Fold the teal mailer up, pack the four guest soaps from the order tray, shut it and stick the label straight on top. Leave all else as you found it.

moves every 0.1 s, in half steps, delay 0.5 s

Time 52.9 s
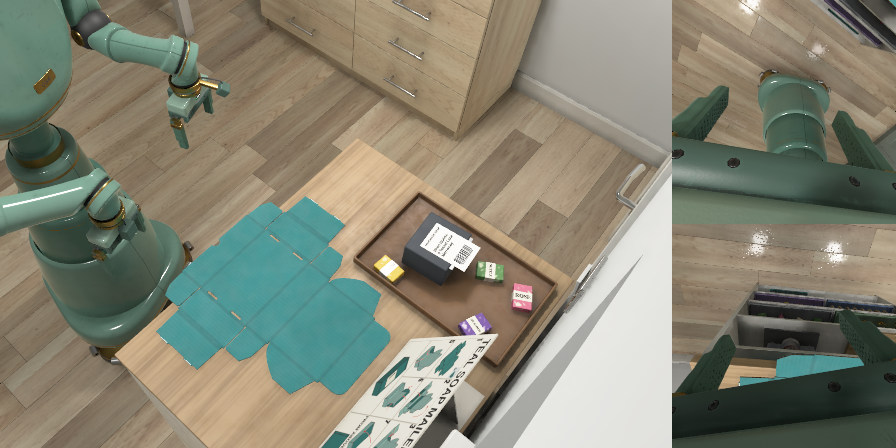C557 R395796419500600500536500593110e341710382 L426777491500600499464499407110e367738532

hold
R502498500
R512494498499498494500
R527486495498496488500
R547476491496492480500e511484492
R569464488494488471500e516474489
R585450487493484463500e516470487
R599434486493480455500e515466485
R611416492492474449500e516458480
R616396499491468443500e518452480
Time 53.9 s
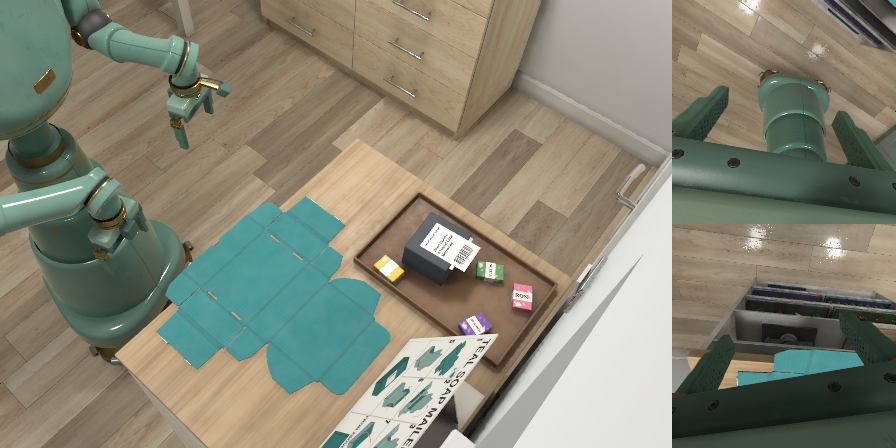C557 R397795418504600499535500594110e341710382 L426778491500600499464499407110e367738532

R616374511490460439500e516446478
R611356525487452435500e514442479
R594342540485446436500e514438479
R573332557483438436500e510430478
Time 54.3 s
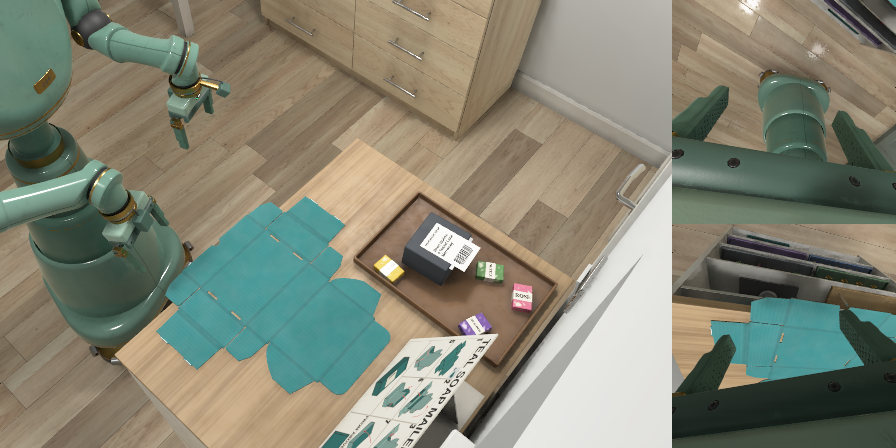C557 R415785416530595496523497597110e344703379 L426778491500600499464499407110e367737532

R545330573479430437500e506426478
R515336585474424440500e502424481
R483356589469420445500e496426482
R455376589462418451500e491426484
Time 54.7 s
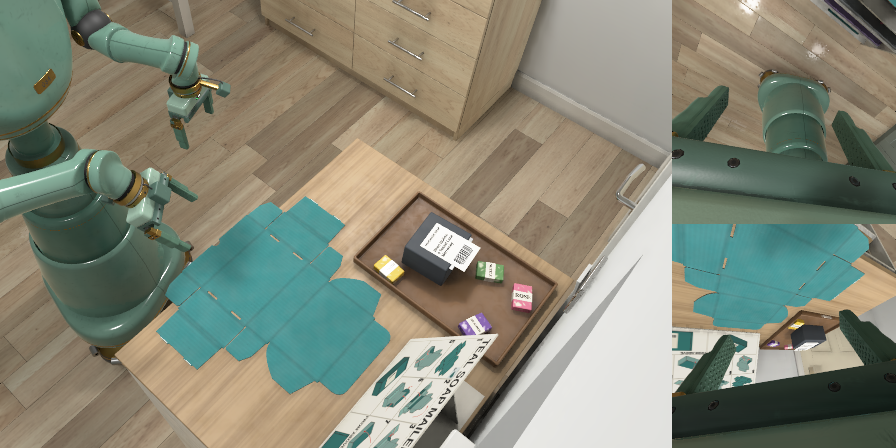C557 R439760418567574504494501600110e348692375 L426778491500600499464499407110e367737532

R428406580457418460500e487428486
R409434565450418465500e481426487 L498498500
R397462545443422471500e477430488
R394486521440426477500
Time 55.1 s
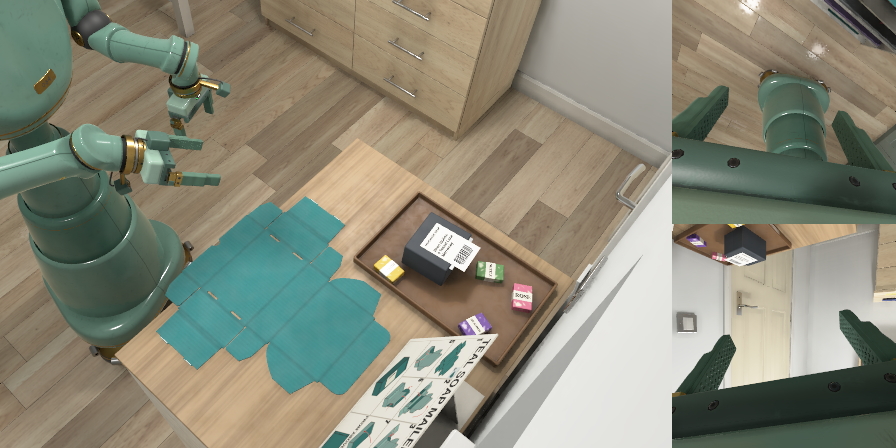C557 R449725432584542533453527584110e350677371 L426778491500600500464499407110e367738532

R399506494435434482500
R408516469434442487500e471438498
R421522451433450491500e469450496
R434522434435458493500e469454498
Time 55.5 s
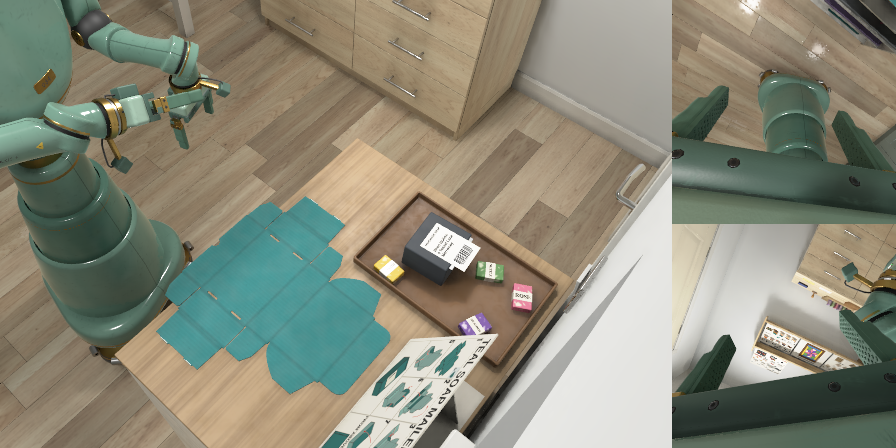C557 R436705448565535567431565533110e348660368 L426778491500600500464499407110e367738532

R444518424438466494500e470454502
R455512419440474496500e472458504
R466506421446480496500e474464503
R475500427453484497500e480472504
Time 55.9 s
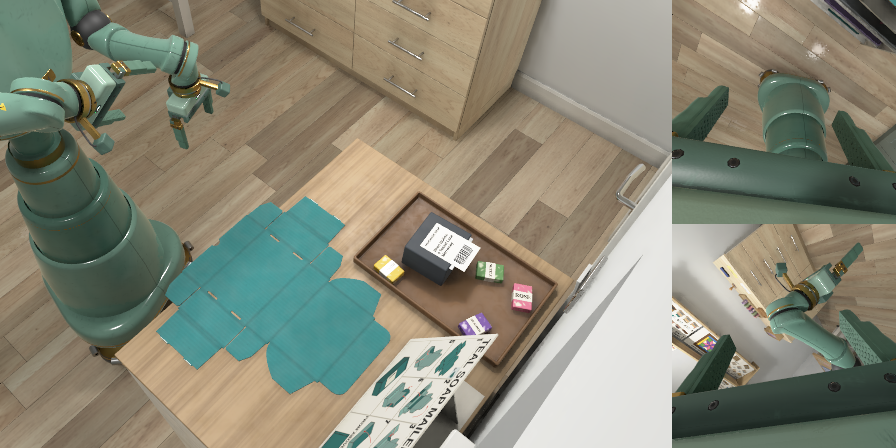C557 R415705448537560570442574467110e342646366 L426777491500600499464499407110e367738531

R481496435458488496500e480476504
R487494445465492497500e484480503
R489494457475496499500
R495494473484498499500
